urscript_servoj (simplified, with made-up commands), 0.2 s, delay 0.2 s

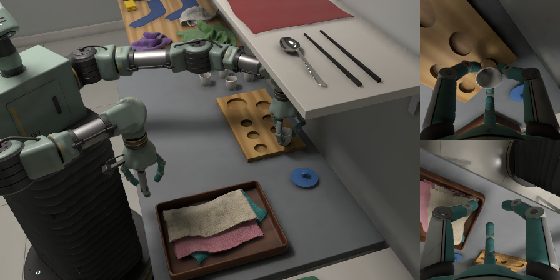R joints 105 4 -94 89 -109 105 91, 461 60 114, 0 0 -100, -76 64 0, 50, tips 0 -33 147, 29 16 146, -29 17 146. L joints 94 44 -93 38 -124 106 1, 617 523 55, 7 5 -100, 76 64 9, 37, tips 0 24 146, 24 -14 146, -24 -14 146. Torso joints 244. Base. Camera 1114 -369 899, -52 55 -65, 76 64 -6
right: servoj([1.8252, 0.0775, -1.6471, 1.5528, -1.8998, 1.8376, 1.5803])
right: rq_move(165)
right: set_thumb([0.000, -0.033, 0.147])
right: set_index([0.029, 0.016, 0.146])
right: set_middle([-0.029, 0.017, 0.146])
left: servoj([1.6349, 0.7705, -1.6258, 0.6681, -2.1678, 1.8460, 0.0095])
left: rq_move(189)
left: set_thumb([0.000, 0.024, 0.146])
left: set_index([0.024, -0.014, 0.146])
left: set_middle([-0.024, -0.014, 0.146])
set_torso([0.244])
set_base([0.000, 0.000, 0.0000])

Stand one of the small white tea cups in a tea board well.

right: rq_move(164)
right: set_thumb([0.000, -0.033, 0.146])
right: set_index([0.028, 0.016, 0.146])
left: servoj([1.6098, 0.7714, -1.6153, 0.6715, -2.1612, 1.8206, 0.0249])
left: rq_move(216)
left: set_thumb([0.000, 0.011, 0.141])
left: set_index([0.008, -0.004, 0.139])
left: set_middle([-0.008, -0.005, 0.139])
set_base([0.000, 0.000, 0.0004])
